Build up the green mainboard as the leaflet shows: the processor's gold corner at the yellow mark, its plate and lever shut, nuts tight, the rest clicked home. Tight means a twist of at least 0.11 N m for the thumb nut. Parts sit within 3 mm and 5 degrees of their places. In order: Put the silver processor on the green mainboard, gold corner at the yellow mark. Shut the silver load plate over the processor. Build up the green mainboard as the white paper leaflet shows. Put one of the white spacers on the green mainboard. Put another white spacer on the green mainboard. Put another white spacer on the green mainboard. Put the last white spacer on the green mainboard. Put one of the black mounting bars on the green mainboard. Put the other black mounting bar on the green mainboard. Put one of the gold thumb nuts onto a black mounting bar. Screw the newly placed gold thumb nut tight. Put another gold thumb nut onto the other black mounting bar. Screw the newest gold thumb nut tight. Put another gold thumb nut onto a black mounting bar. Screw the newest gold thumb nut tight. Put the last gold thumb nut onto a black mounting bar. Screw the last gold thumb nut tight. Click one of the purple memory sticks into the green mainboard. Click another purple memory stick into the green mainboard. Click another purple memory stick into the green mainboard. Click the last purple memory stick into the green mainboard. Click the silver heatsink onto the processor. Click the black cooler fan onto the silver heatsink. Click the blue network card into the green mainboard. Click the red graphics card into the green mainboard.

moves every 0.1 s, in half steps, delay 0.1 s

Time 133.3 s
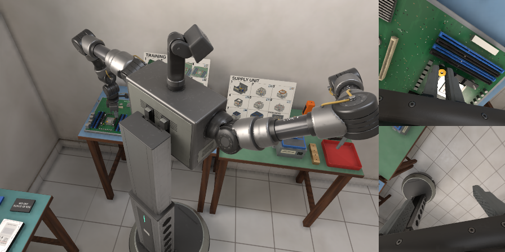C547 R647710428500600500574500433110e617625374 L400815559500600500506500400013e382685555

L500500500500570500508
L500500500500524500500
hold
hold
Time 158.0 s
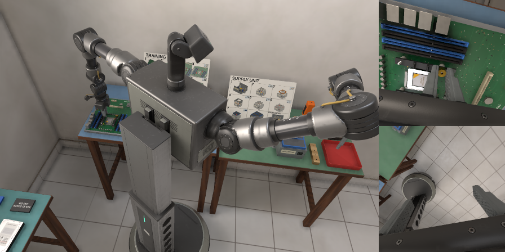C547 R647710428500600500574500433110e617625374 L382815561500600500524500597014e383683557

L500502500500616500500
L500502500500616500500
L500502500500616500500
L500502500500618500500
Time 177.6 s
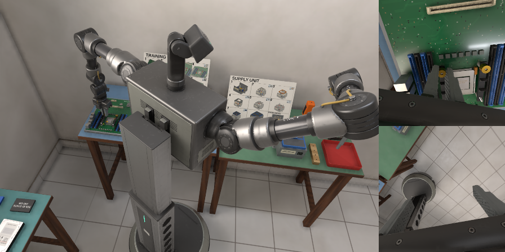C547 R647710428500600500574500433110e617625374 L382816561500600500589500455013e384683558

L500500500500508500500
L500500500500508500500
L500500500500508500500
L500500500500508500500
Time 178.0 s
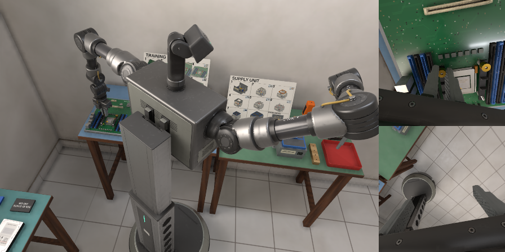C547 R647710428500600500574500433110e617625374 L382816561500600500587500451013e384683558

L500500500500508500500
L500500500500508500500
L500500500500506500500
L500500500500506500500
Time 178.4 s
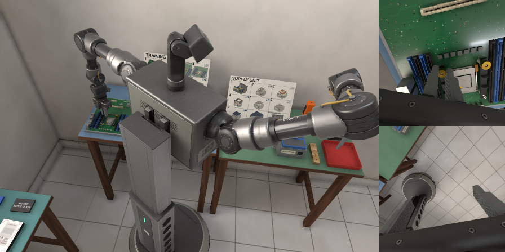C547 R647710428500600500574500433110e617625374 L382816561500600500584500446013e384683558

L500500500500508500500
L500500500500508500500
L500500500500508500500
L500500500500508500500
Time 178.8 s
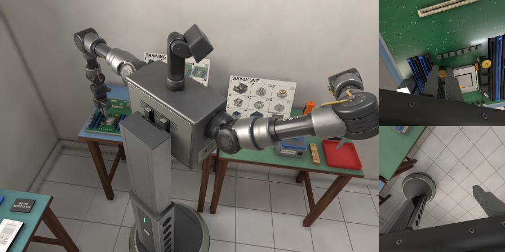C547 R647710428500600500574500433110e617625374 L382816561500600500582500443013e384683558

L500500500500508500500
L500500500500508500500
L500500500500508500500
L500500500500508500500
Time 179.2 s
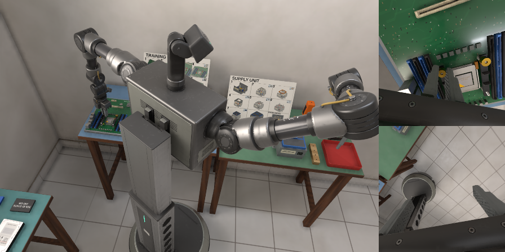C547 R647710428500600500574500433110e617625374 L382816561500600500579500439013e384683558

L500500500500508500500
L500500500500498500500
hold
hold
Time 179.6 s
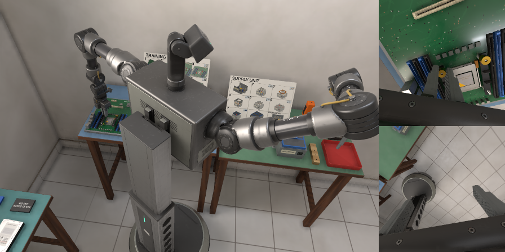C547 R647710428500600500574500433110e617625374 L382816561500600500578500437013e384683558

hold
hold
L500500500500500500510
L500500500500500500509
hold
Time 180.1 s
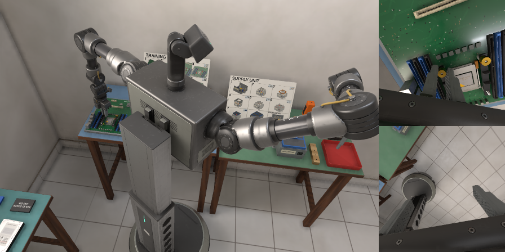C547 R647710428500600500574500433110e617625374 L382816561500600500579500438022e384683558

hold
L500496500
L500482500
L505470498500496500500
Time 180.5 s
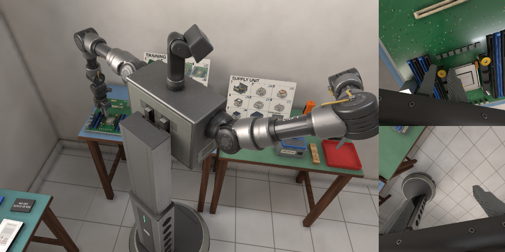C547 R647710428500600500574500433110e617625374 L382815561500600500579500438022e384683558

L520468497500478500500
L537472495500458500503
L559482491500436500500
L572492489500420500500
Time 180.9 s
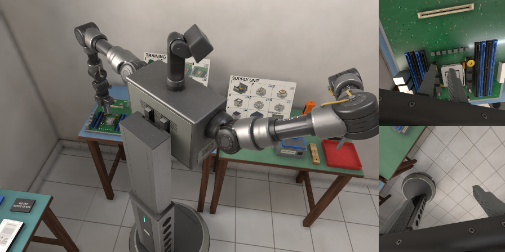C547 R647710428500600500574500433110e617625374 L388809560500600500591500458025e386677559

L578496490500414500500
L580498491500412500500
L581500489500410500500
L581502489500408500500
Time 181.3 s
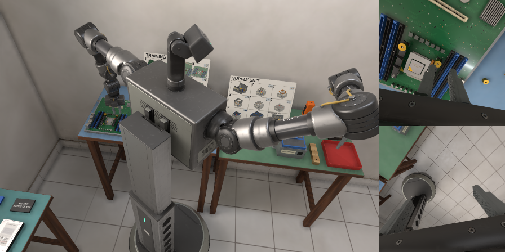C547 R647710428500600500574500433110e617625374 L405808558500600500598500521025e385678559

L581504489500408500500
L581506489500410500500
L578508490500412500500
L573510491500418500500
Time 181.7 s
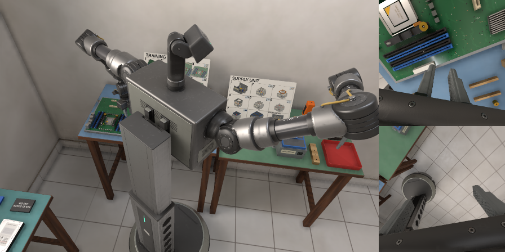C547 R647710428500600500574500433110e617625374 L423809556500600500562500578025e385687558

L561514492500432500500
L549518492500446500500
L534520496500464500500
L520520497500478500500
